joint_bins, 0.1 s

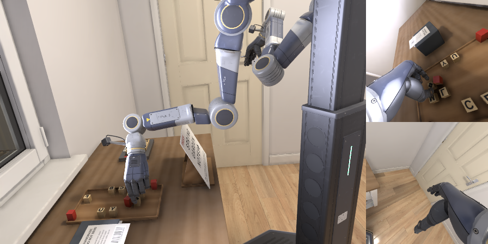R joints -66 50 72 127 -37 -97 -36, 422 -165 335, 0 0 -100, 100 0 0, 96, tips 15 -12 123, 21 106 124, 4 106 125, -13 107 122, -28 104 102. L joints 50 13 13 71 -40 -86 96, 158 574 40, -1 0 -100, 90 -44 -1, 13, tips 15 -27 124, 15 -66 125, 6 -43 74, -9 -41 66, -21 -39 60. Torso joints 689. Base. Camera -587 724 550, 85 -40 -34, -46 -88 -10

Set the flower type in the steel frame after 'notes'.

128 128 128 128 128 128 128 255 128 128 128 128 128 128 128 128 128 128 128 128 128 128 128 128 128 128 126 128 130 129 36 128 128 128 128 128 128 128 128 128 128 128 128 128 128 128 128 128 128 128
